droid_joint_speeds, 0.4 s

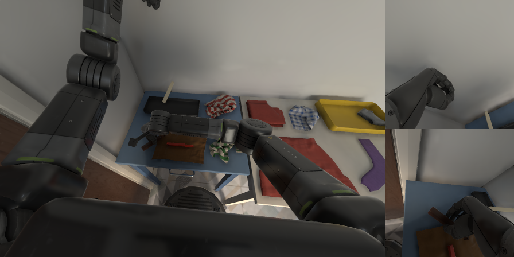R joints 62 -7 -87 84 42 -66 43, 352 227 823, -12 -1 -99, 62 78 -9, 13, tips 15 33 125, 21 61 126, 4 61 125, -13 60 122, -27 57 110. L joints 87 11 -23 63 21 -91 15, 689 194 1231, 26 0 -97, -97 0 -26, 0, tips 15 -43 121, 21 -54 123, 4 -55 124, -12 -54 121, -28 -57 109. Torso joints 299. Base. Head 5 55. Camera 82 8 1377, 54 5 -84, 9 -100 0

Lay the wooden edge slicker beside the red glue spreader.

[-0.01, 0.03, 0.03, 0.04, -0.02, -0.10, 0.13, 1.00, 0.000, 0.000, 0.000, 0.000, 0.000, 0.000, 0.000, 0.000, 0.000, 0.000, 0.000, 0.000, 0.000, 0.000, 0.000, 0.00, 0.00, 0.00, 0.00, 0.00, 0.00, 0.00, 1.00, -0.002, 0.012, 0.012, 0.001, 0.001, 0.009, 0.000, 0.009, 0.005, 0.001, 0.009, 0.002, -0.002, 0.006, 0.000, 0.000, 0.000, 0.000, 0.000, 0.00, 0.00]
